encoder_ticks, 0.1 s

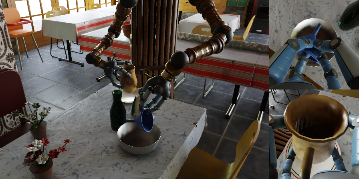R joints -4 -54 41 126 98 -90 34, 190 -274 154, 39 82 -42, 53 -57 -63, 119, tips 0 -62 177, 63 6 178, 3 77 179, -77 -5 179. L joints 1 68 -82 64 -93 57 -92, 721 -301 224, -2 -58 -82, -84 -43 33, 9, tips 0 10 177, 11 -2 179, 0 -19 181, -12 -2 179. Torso joints 420. Camera 1661 -555 816, -87 20 -45, 22 98 0
2008,1429,2515,3483,3159,1028,2435,119,0,-62,177,63,6,178,3,77,179,-77,-5,179,2063,2822,1111,2779,992,2698,1001,9,0,10,177,11,-2,179,0,-19,181,-12,-2,179,420

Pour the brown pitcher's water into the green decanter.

2007,1429,2516,3484,3159,1027,2437,105,0,-30,168,10,-1,157,0,24,165,-21,0,163,2061,2823,1112,2774,996,2701,997,0,0,8,177,7,-4,177,0,-10,177,-8,-3,177,420
